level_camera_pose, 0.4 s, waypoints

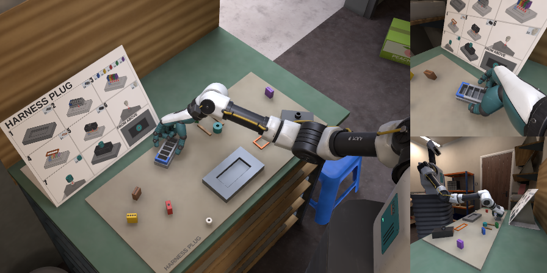R -106 1204 853, -22 82 -53, -92 0 38, 37, tips 15 11 125, 15 82 125, 6 44 75, -10 40 66, -22 39 60. Base. Camera 1247, 1 80 60, 100 -1 0
R473801463478582447408500538037t500500500i500500500m500500500r500500500l500500500 B500500500

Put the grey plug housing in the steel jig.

R473802463478582447408500538027t500506500i500494500r500500499l500500499
